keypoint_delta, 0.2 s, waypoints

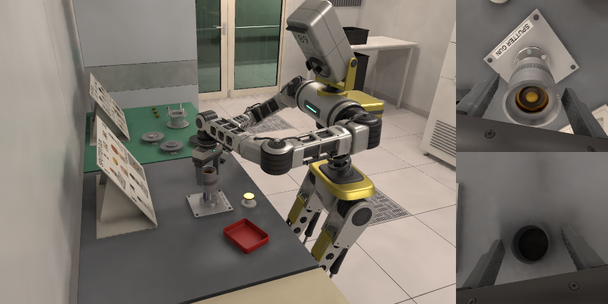R -94 712 1243, -50 83 -25, -46 0 89, 75. L -66 621 1054, 0 100 0, -56 0 -83, 83. Base. Camera 740, 0 45 90, 100 0 0

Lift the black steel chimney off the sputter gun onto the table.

R500500499503501493496501506 L500498500 B500500500
